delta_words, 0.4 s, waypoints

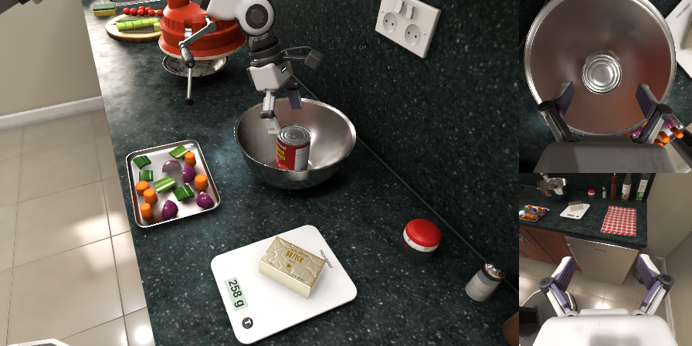R -330 306 -251, 74 36 57, 62 -4 -78, 96. L 57 433 617, 31 93 -17, -47 -1 -88, 96. Camera 581, 0 69 73, 100 0 0

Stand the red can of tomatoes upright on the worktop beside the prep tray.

R right 0 L right 4 down 8 away 8 tipaway 0
